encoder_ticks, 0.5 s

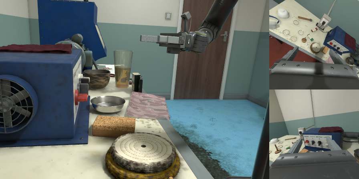R joints -36 27 122 -78 -36 -74, 354 -467 231, 87 -50 4, -50 -87 -3, 86. L joints 57 -20 80 11 -95 -172, 641 -126 392, 43 -53 -73, -48 -82 31, 110. Torso joints 788. Camera 1009 -169 251, -85 -46 -26, -48 87 5
1638,2354,3434,1158,1638,1203,86,2701,1818,2960,2173,966,91,110,788

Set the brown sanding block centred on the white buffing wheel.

1782,2208,3411,1286,1554,1124,86,2701,1817,2960,2172,966,91,110,788
